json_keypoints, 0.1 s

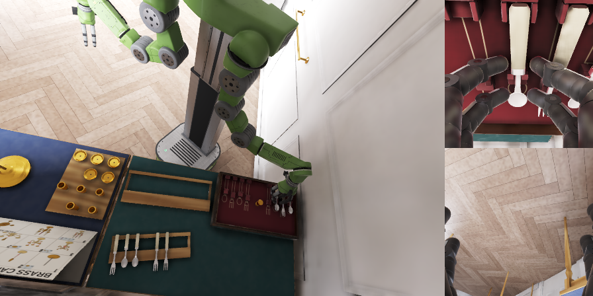R 187 -619 261, 8 -30 -95, 49 84 -23, 126, tips 18 -74 147, 18 74 147, -18 74 147, -18 -74 147. L 98 674 76, 29 18 -94, -53 85 0, 20, tips 18 18 147, 18 -18 146, -18 -17 147, -18 17 147. Base. Camera 618 411 1100, -46 -12 -88, -63 75 22
{"right": {"points": [177.7, -582.7, 374.6, 151.7, -680.4, 277.1, 222.8, -557.1, 244.1], "thumb": [18.4, -73.8, 146.7], "index": [18.4, 73.7, 146.7], "middle": [-18.4, 73.7, 146.7], "ring": [-18.4, -73.7, 146.7]}, "left": {"points": [63.5, 652.5, 188.9, 87.4, 690.9, 75.9, 108.7, 656.9, 76.0], "thumb": [18.4, 17.7, 146.6], "index": [18.4, -18.4, 146.4], "middle": [-18.4, -17.3, 146.8], "ring": [-18.4, 17.1, 146.7]}, "base": [0.0, 0.0, 0.000]}

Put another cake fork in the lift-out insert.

{"right": {"points": [177.8, -582.7, 374.8, 151.7, -680.3, 277.2, 222.7, -557.0, 244.2]}, "left": {"points": [68.6, 649.4, 204.5, 92.7, 687.3, 91.5, 113.5, 654.2, 91.6], "thumb": [18.4, 18.3, 146.2], "index": [18.4, -17.7, 146.1], "middle": [-18.4, -17.9, 146.6], "ring": [-18.4, 17.7, 146.5]}, "base": [0.1, 0.1, -0.001]}
